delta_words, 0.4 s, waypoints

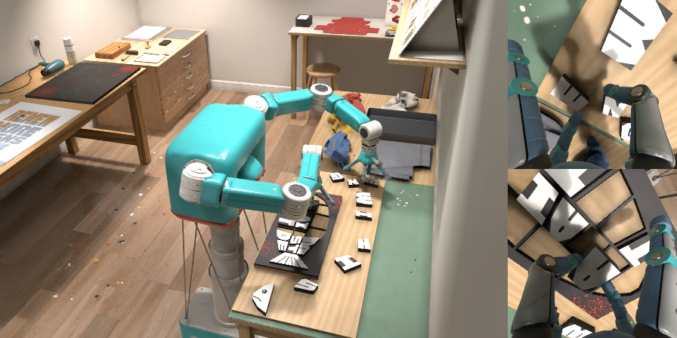R 174 1133 1525, 0 100 -1, 26 1 97, 40, tips 0 -27 123, 87 0 116, 0 26 123, -87 0 116. L 422 1138 1699, 0 100 0, -46 0 -89, 43, tips 0 28 123, 95 0 109, 0 -28 123, -94 0 110. Base. Camera 1212, -2 54 84, 100 4 0

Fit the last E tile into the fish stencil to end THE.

R right 3 down 9 away 33 ccw 2 close 14t500505498i500500500m500494498r497500497 L right 33 down 11 away 23 cw 1 close 1t500499500i501500500m500501500r497500497 B501500500
